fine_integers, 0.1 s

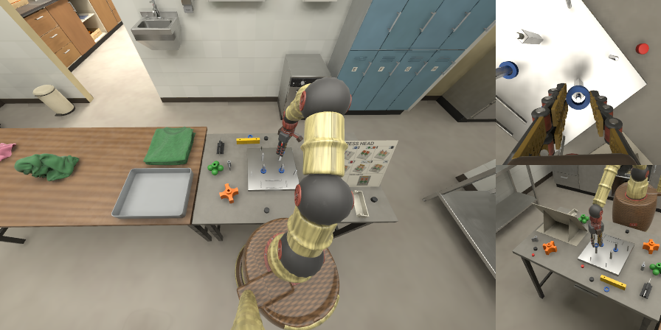R 560 -274 923, 0 1 -100, 50 -86 -1, 33. Base. Camera 44 161 1741, 51 -20 -84, -37 -93 0
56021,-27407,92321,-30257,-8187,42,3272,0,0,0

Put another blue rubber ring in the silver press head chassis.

55951,-27381,91398,-30320,-8075,-41,2449,3,3,0
